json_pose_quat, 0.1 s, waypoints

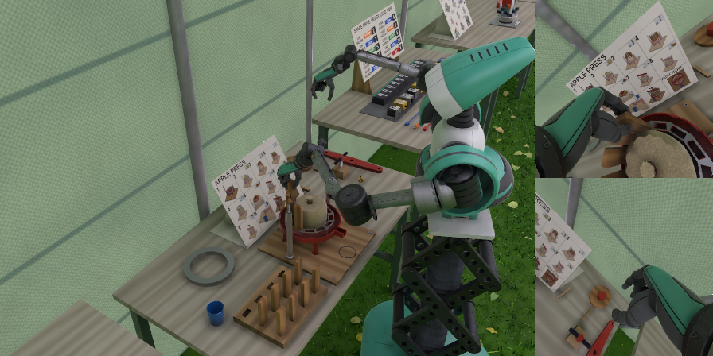R 491 -535 392, 0 0 -100, 99 -14 0, 27, tips 16 18 124, 15 77 125, 6 43 74, -10 40 66, -21 39 59. L 551 -123 215, -2 -1 -100, -93 36 1, 9, tips 15 -33 124, 24 -57 126, 6 -58 125, -10 -43 56, -22 -42 51. Base. Camera 257 1374 1309, 21 -80 -57, -97 -22 -4
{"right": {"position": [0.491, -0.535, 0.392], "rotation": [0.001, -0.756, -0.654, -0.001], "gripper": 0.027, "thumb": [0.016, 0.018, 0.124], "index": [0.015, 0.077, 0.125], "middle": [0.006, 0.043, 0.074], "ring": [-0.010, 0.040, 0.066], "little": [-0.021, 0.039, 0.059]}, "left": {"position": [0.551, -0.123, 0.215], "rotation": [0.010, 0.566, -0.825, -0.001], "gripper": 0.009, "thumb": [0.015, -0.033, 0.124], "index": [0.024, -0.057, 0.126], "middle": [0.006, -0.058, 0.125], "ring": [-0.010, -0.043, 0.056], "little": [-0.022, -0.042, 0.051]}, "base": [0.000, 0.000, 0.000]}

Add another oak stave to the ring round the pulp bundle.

{"right": {"position": [0.490, -0.534, 0.392], "rotation": [-0.001, -0.754, -0.657, 0.000]}, "left": {"position": [0.552, -0.123, 0.198], "rotation": [0.000, 0.560, -0.829, 0.000], "gripper": 0.000, "thumb": [0.017, -0.049, 0.119], "index": [0.022, -0.048, 0.123], "middle": [0.006, -0.052, 0.123], "ring": [-0.010, -0.041, 0.056], "little": [-0.021, -0.041, 0.051]}}
